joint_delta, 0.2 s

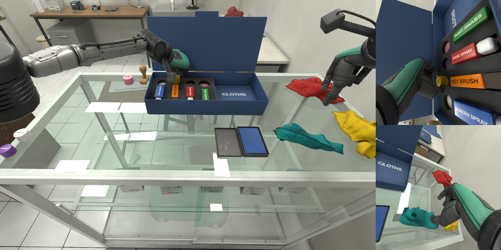R joints 115 81 -101 121 -113 83 -115, 454 -352 164, -1 1 -100, 90 -43 -1, 33, tips 15 14 125, 15 80 125, 7 43 74, -10 40 66, -21 39 59. L joints 95 17 -104 57 85 -35 -23, 702 45 66, 44 22 -87, -49 87 -3, 13, tips 15 -27 124, 15 -66 125, 7 -45 63, -10 -43 56, -22 -42 50. Torso joints 361. Base. Head 0 44. Camera 94 0 415, 70 0 -71, 0 -100 0

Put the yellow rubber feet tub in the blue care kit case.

Rt500500500i500500500m500500500r500500500l501500500 L495500499499495505503487t502488497i502512497m500500500r500501500l500500500 B500500500
